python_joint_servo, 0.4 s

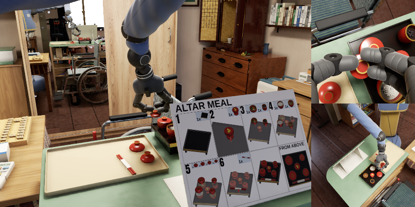R joints 105 28 -122 89 -50 -11 -144, 991 -155 130, 48 3 -87, 37 -91 17, 7, tips 0 -18 159, 15 5 159, -15 17 160. Torso joints 692. Base. Camera 117 -639 502, 83 46 -33, 48 -87 0
arm.servo_j([1.840, 0.491, -2.125, 1.561, -0.873, -0.192, -2.513])
arm.gripper.move(0.007)
arm.move_thumb(0.000, -0.018, 0.159)
arm.move_index(0.015, 0.005, 0.159)
arm.move_middle(-0.015, 0.017, 0.160)
torso.move(0.692)
base.move(0.000, 0.000, 0.000)

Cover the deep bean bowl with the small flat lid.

arm.servo_j([1.820, 0.475, -2.129, 1.359, -0.892, -0.120, -2.537])
arm.gripper.move(0.000)
arm.move_thumb(0.000, -0.015, 0.157)
arm.move_middle(-0.015, 0.014, 0.159)
